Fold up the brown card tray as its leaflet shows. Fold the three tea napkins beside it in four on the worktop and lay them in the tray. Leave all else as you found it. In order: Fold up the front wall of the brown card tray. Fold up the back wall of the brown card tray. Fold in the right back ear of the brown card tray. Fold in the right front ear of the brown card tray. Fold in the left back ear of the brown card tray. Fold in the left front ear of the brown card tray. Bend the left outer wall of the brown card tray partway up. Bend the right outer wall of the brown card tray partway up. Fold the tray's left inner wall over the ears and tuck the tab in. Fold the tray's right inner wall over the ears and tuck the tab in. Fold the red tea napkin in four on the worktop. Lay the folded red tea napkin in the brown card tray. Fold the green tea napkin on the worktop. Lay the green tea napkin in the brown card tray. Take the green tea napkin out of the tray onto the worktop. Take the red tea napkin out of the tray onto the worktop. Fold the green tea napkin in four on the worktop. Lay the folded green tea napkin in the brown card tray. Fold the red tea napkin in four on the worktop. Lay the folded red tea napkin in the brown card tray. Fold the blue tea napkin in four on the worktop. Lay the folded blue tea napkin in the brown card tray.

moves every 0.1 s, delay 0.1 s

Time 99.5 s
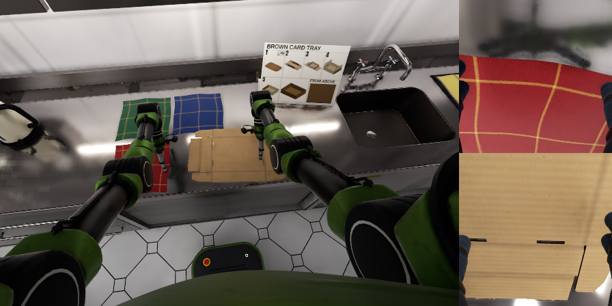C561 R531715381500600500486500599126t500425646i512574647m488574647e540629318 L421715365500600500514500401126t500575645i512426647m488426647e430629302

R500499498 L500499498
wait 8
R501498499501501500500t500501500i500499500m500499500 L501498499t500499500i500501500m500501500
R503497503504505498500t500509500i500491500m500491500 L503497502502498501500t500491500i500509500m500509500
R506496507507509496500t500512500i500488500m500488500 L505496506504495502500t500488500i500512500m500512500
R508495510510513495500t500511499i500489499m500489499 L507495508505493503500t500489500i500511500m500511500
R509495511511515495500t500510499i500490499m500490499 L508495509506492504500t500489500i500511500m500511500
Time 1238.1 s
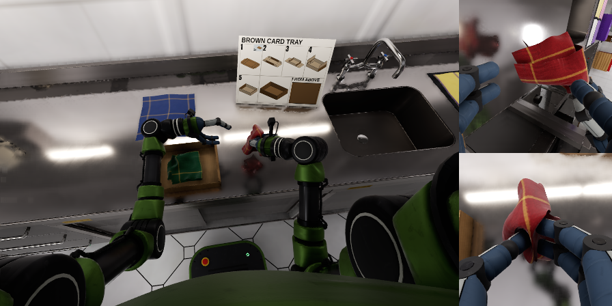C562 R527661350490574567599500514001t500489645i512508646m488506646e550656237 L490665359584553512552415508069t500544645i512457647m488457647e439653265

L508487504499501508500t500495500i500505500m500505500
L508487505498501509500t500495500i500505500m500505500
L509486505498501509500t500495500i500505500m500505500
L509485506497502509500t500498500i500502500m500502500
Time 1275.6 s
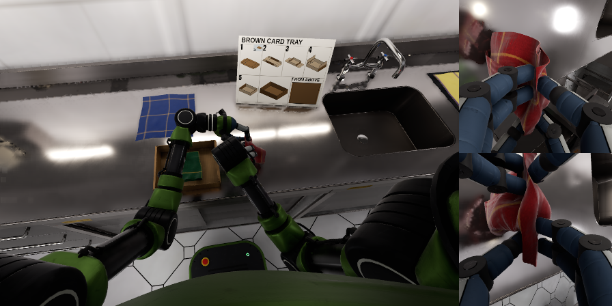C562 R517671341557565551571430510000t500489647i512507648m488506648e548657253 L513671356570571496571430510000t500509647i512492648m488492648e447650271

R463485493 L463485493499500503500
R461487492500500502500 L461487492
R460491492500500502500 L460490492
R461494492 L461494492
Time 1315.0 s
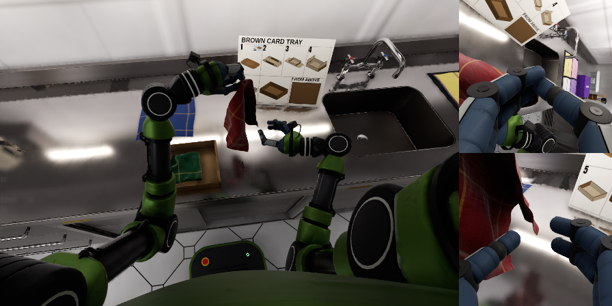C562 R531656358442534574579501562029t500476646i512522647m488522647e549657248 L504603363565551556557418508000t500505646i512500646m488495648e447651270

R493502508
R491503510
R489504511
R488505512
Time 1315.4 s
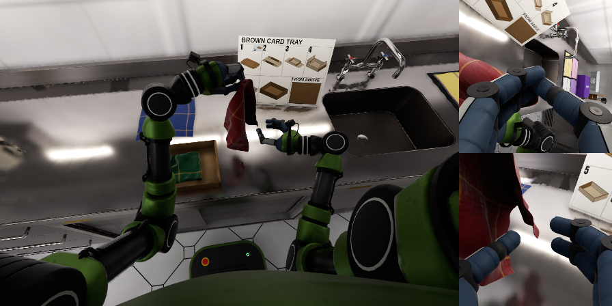C562 R530656360442534574579501562029t500476646i512522647m488522647e549657250 L504603363565551556557418508000t500505646i512500646m488495648e447651270

R488505513
R488504512
R490504510
R491503508
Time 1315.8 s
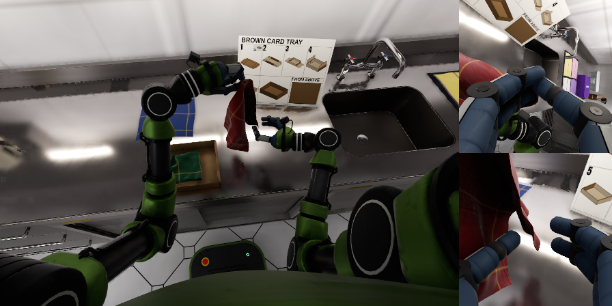C562 R526658364442534574579501562029t500476646i512522647m488522647e550657252 L504603363565551556557418508000t500505646i512500646m488495648e447651270

hold
hold
hold
hold
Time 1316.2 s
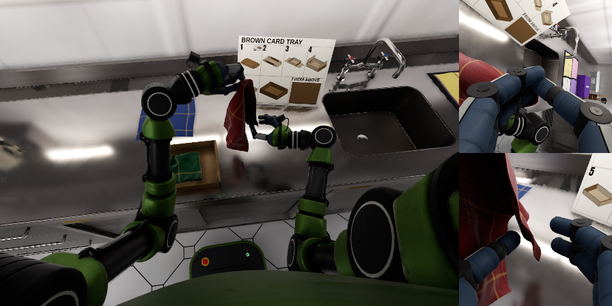C562 R524659366442534574579501562029t500476646i512522647m488522647e551657253 L504603363565551556557418508000t500505646i512500646m488495648e447651270

Rt500504500i500496500m500495500
Rt500505500i500495500m500494500
Rt500505500i500495500m500494500
Rt500505500i500495500m500494500
Rt500505500i500495500m500494500
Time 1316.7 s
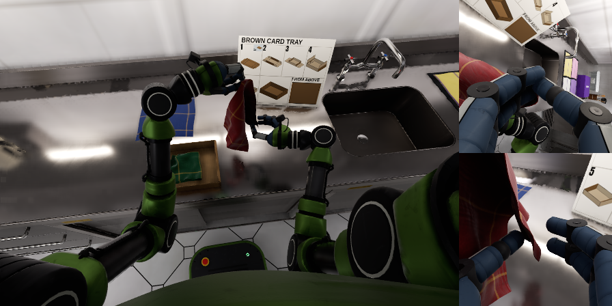C562 R524659366442534574579501562020t500481646i512518647m488517647e551657254 L504603363565551556557418508000t500505646i512500646m488495648e447651270

Rt500505500i500495500m500494500
Rt500505500i500495500m500494500
Rt500505500i500495500m500494500
Rt500505500i500495500m500494500
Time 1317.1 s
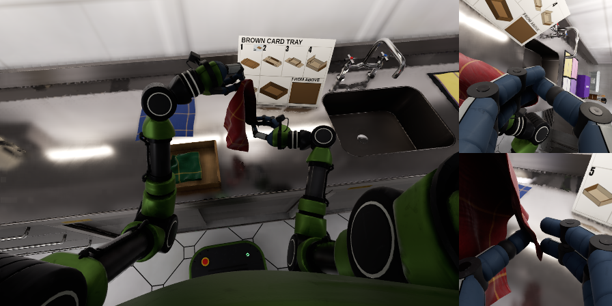C562 R524659366442534574579501562008t500487646i512513647m488511647e551657254 L504603363565551556557418508000t500505646i512500646m488495648e447651270

Rt500505500i500495500m500494500
Rt500505500i500495500m500494500
Rt500505500i500494500m500495499
Rt500506500i500494500m500495499
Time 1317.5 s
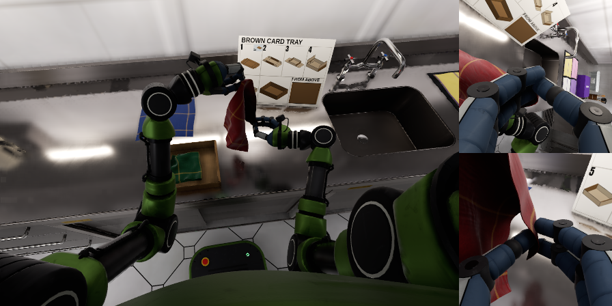C562 R524659366442534574579501562000t500492646i512507647m488505648e551657254 L504603363565551556557418508000t500505646i512500646m488495648e447651270

Rt500503499i500498499m500496498
Rt500509496i500493497m500491496
Rt500514493i500489495m500487494
Rt500516492i500487494m500485493
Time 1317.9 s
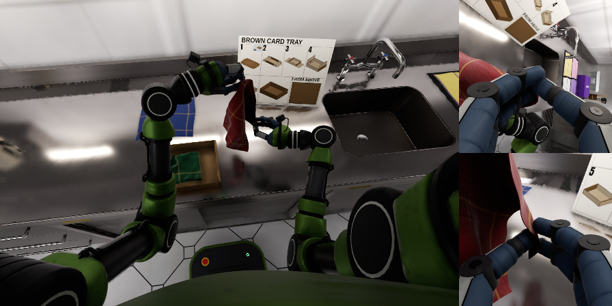C562 R524659366442534574579501562000t500493647i512506648m488504648e551657254 L504603363565551556557418508000t500505646i512500646m488495648e447651270

Rt500516492
hold
hold
hold
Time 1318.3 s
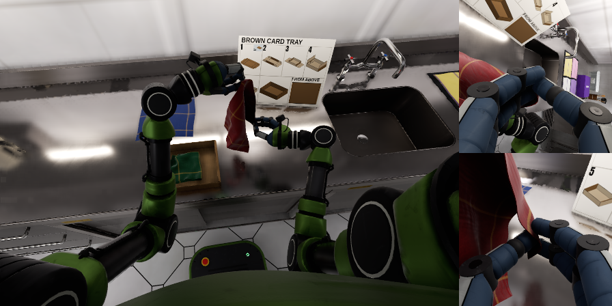C562 R524659366442534574579501562000t500494646i512505647m488503648e551657254 L504603363565551556557418508000t500505646i512500646m488495648e447651270

hold
B500499500
B500492500
B500479501
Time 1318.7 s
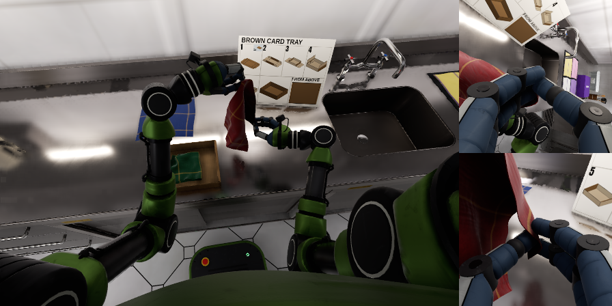C562 R524659366442534574579501562000t500494646i512505647m488503648e551657254 L504603363565551556557418508000t500505646i512500646m488495648e447651270

L502500499 B500463501
B500451501
R508501501 B500445500
B500446500
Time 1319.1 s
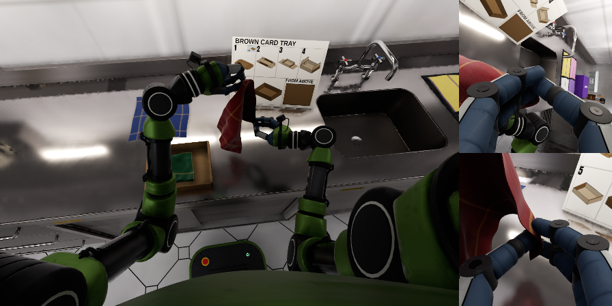C561 R530656370442534574578500562000t500494646i512505647m488503648e559655258 L510601367565550557556418508000t500505646i512500646m488495648e455648274

B500452500
B500464501
B500479501
hold
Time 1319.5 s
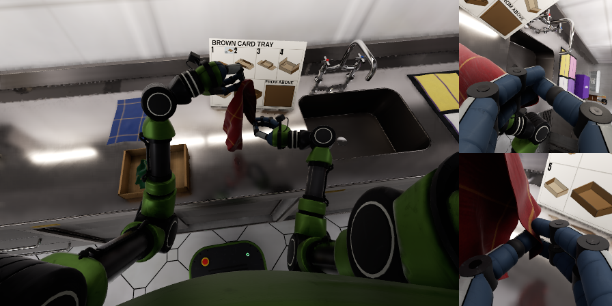C562 R528658365443534575580501561000t500494646i512505647m488503648e551657252 L509603362566551555557418507000t500505646i512500646m488495648e448650270

R495498498500500499500
hold
hold
hold
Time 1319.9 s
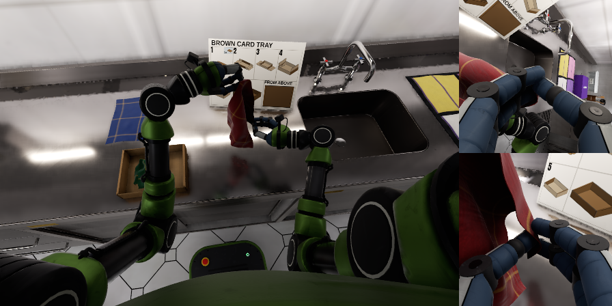C562 R527658365443534575580500561000t500494646i512505647m488503648e553657252 L507603362566550555557418507000t500505646i512500646m488495648e449650270

hold
hold
hold
hold
